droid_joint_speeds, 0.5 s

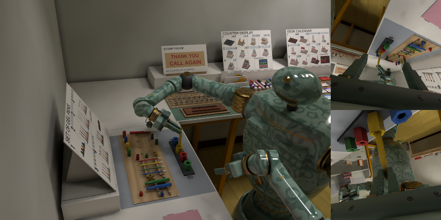R joints 105 73 -104 88 -88 142 9, 372 -352 136, -63 64 -43, -71 -70 0, 9. L joints 91 38 -65 130 115 -76 21, 385 -7 197, -2 -71 -71, 100 -2 0, 80. Torso joints 218. Base. Camera 990 510 901, -45 -72 -53, -87 50 5

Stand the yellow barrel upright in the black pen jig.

[-0.14, -0.04, -0.01, -0.05, 0.05, -0.16, -0.02, 0.93, 0.00, 0.00, 0.00, 0.00, 0.00, 0.00, 0.00, 0.27, 0.000, 0.000, 0.000, 0.000]
